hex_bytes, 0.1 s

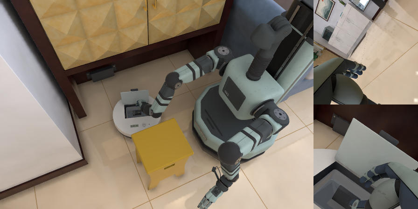R -117 1297 804, -34 94 6, -11 -10 99, 34, tips 12 16 104, 20 62 105, 5 63 105, -8 34 56. L 262 1254 212, -23 93 -28, 71 36 61, 81, tips 13 10 103, 18 -89 104, 3 -89 105, -11 -90 102. Camera 1431, 1 84 54, 100 -1 0

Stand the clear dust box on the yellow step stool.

7E881A851800800800AAF800800800800800800800800800800800800800800800800800800000800800800800800800800800800800800800
